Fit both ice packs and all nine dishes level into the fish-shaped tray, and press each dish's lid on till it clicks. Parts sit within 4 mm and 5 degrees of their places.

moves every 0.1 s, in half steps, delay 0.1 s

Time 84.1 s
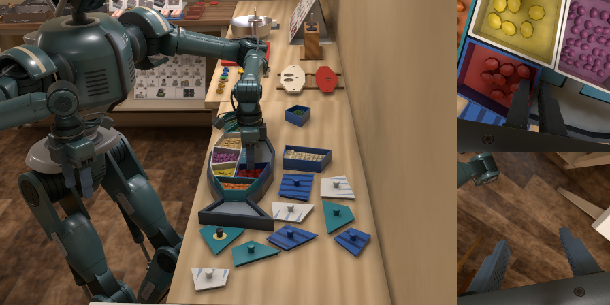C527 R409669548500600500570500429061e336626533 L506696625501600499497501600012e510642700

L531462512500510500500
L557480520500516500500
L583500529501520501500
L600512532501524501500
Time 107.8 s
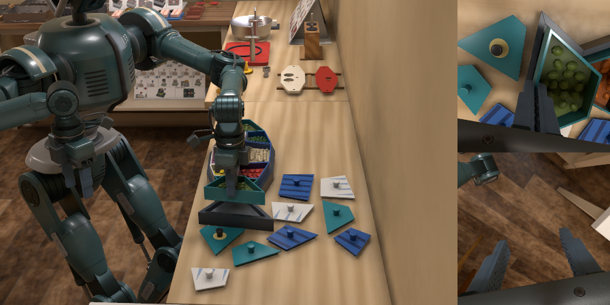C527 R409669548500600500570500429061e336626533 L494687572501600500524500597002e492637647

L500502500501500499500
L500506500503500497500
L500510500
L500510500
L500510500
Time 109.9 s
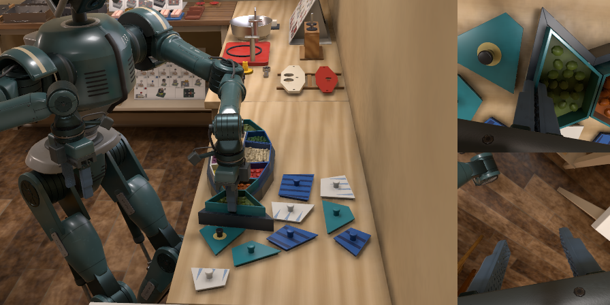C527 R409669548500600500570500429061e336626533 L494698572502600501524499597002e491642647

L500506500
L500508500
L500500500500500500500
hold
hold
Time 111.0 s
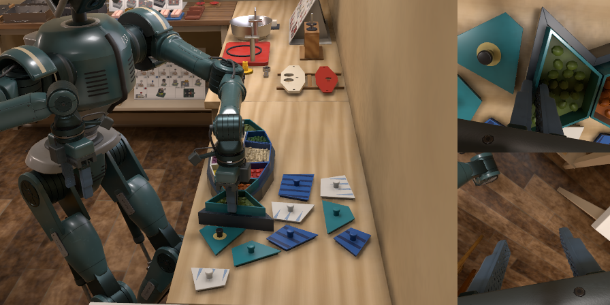C527 R409669548500600500570500429061e336626533 L494698572501600501524499597012e491642647

hold
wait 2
L500480500
L501460504
L501448521
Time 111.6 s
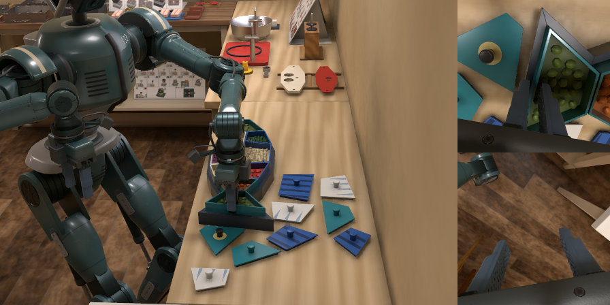C527 R409669547500600500570500429061e336626533 L494694572501600501524499597012e492640647

L503448544
L506458577
L508468602
L508474616500500500500
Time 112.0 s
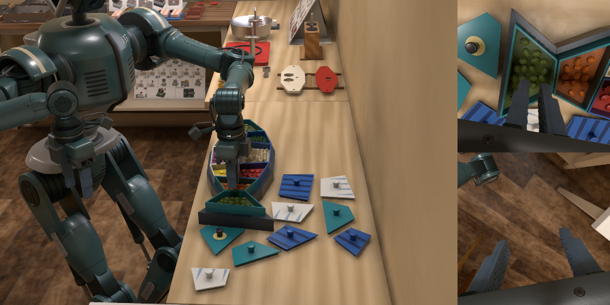C527 R409669547500600500570500429061e336626533 L495685587502600500524499597012e502638661

L508474619
L507476620
L508476619
L509476621
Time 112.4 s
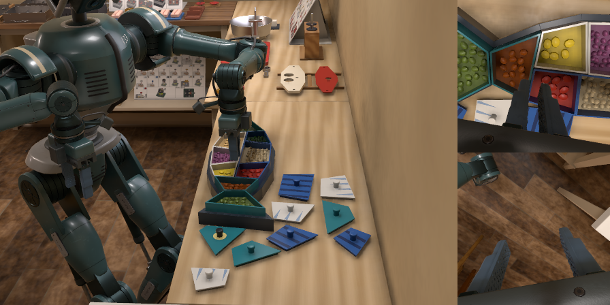C527 R409669548500600500570500429061e336626533 L496680613502600500524500597012e510637685

L509476621
L508474619
L507474620
L508476622
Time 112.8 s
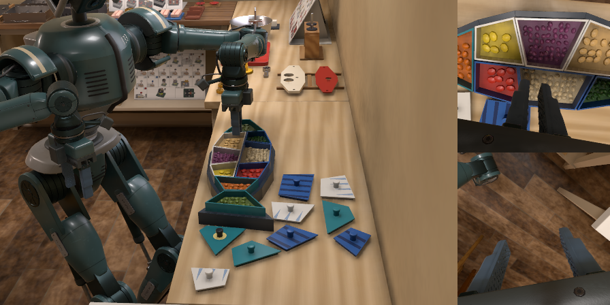C527 R409669548500600500570500429061e336626533 L498674638502600500524500597012e511634711

L509476621
L509476621
L508476619
L507476609
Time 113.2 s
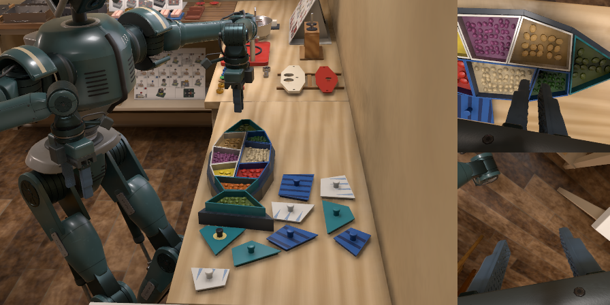C527 R409669548500600500570500429061e336626533 L500669664502600500524500597012e501630737

L506480596
L505494569
L505506540
L502506517501500501500
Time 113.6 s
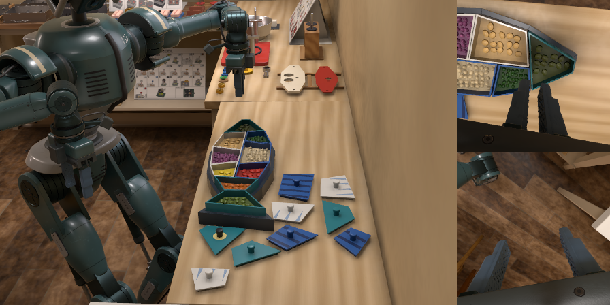C527 R409668548500600500570500429061e336626533 L501667679501600500524500597012e490627752

hold
hold
hold
B500500502
B500498509
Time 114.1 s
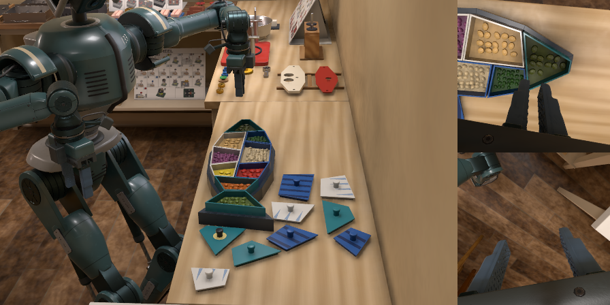C527 R409669548500600500571500429061e337626533 L501667680501600500524499597012e489627753

B500496518
B501495528
B501493538
B501491547
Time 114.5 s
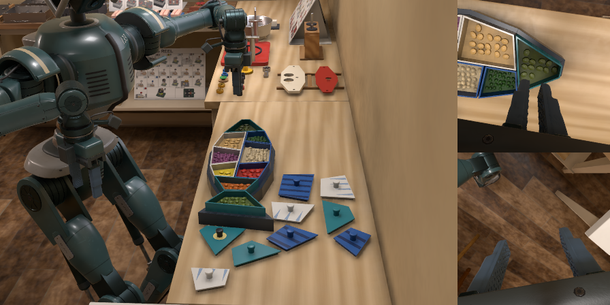C527 R417669547500600500576500435061e346626527 L498667687501600501516499599012e480627758

B501489555
B501488561
B502488567
B502487573
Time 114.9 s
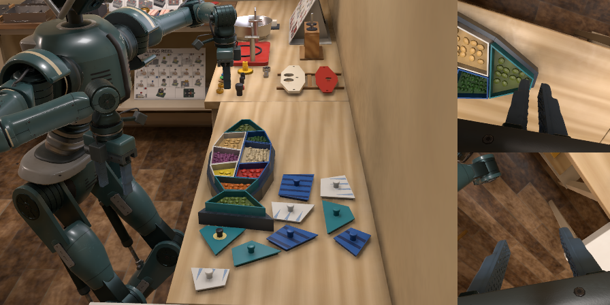C527 R434669549500600500586500449061e368626517 L488667701501600501498499600012e459627768

B502486577
B502485580
B502484581
B502484582
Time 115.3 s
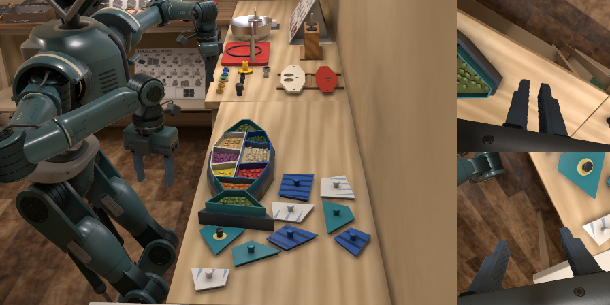C527 R456669557500600500596500471061e399626509 L473667717501600501474499597012e428627775

B502485581
B502486579
B502486576
B502486571
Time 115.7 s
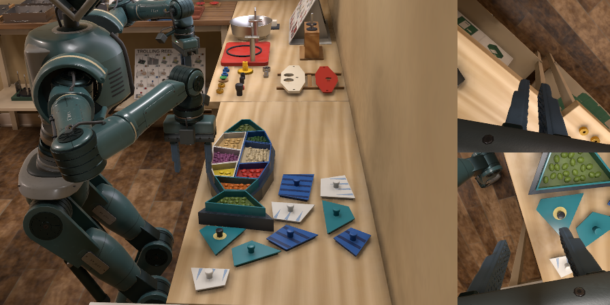C527 R475669569500600500600500495061e431626510 L454667729500600501452499588012e396627775

B502487566
B501489559
L500502500 B501491552
B501492544
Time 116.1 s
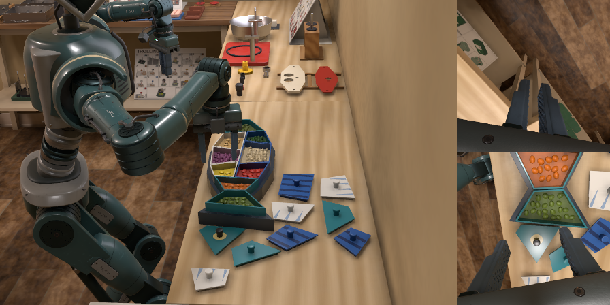C527 R488669581500600500599500513061e455626515 L438667734500600501437499578012e373627769

B501493536
B500495526
B500497516
hold
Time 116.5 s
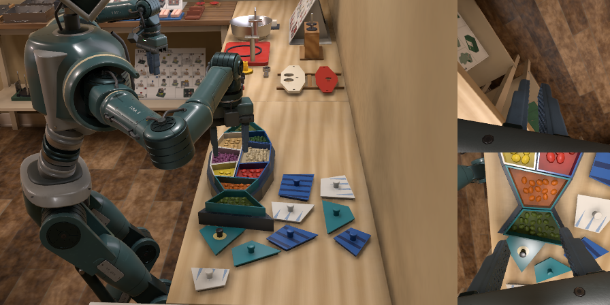C527 R493669588500600500598500521061e466626519 L430668736500600501431499572012e363627765

hold
hold
hold
R502510484500510500466
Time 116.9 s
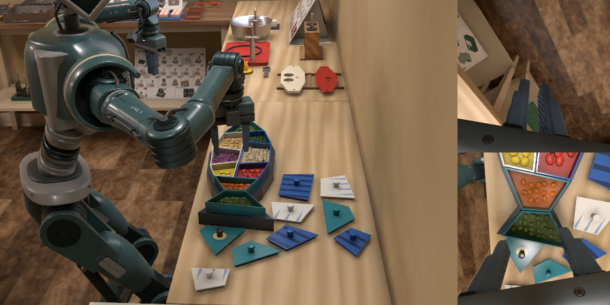C527 R493669588500600500598500521061e466626519 L430668736500600501431499572012e363627765

R507522465500520500500
R511536439500534500500
R516548421500546500500
R519556410500554500500
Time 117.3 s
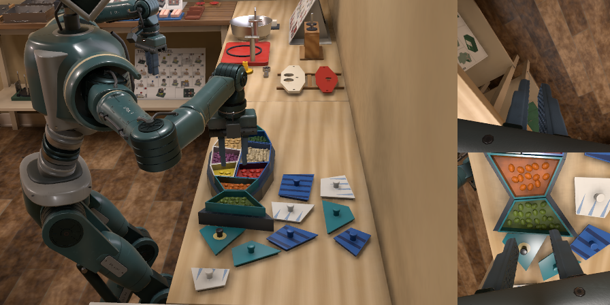C527 R495676576500600500600500498030e455625513 L430668736500600501431499572012e363627765

R521558402498558500500
R519560400498558500500
R519560400500558498500
R517554407500554498500
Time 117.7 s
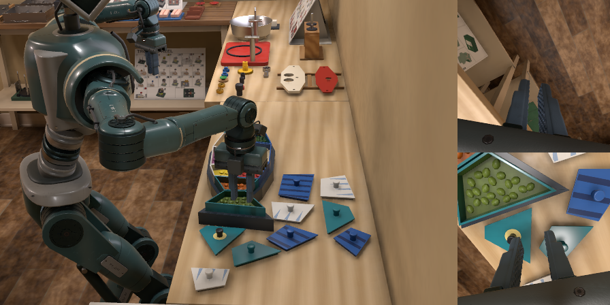C527 R499689555499600500590500456027e442621508 L430668736500600501431499572012e363627765

R515548417498548500500e473496493
R513536439498536500500
R510524459500524500500
R503512478500512500500
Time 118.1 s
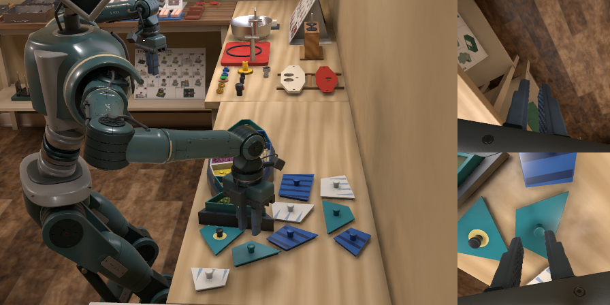C527 R502697541499600499574500433027e438620508 L430668736500600501431499572012e363627765

hold
hold
R500500502
hold
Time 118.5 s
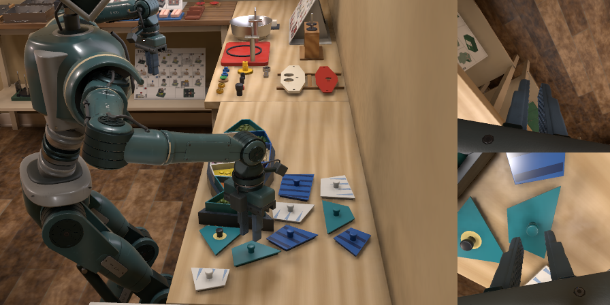C527 R502698540500600499573500431027e438620507 L430668736500600501431499572012e363627765

hold
R500514502
R499528504500498500500
R501536502
R502536500
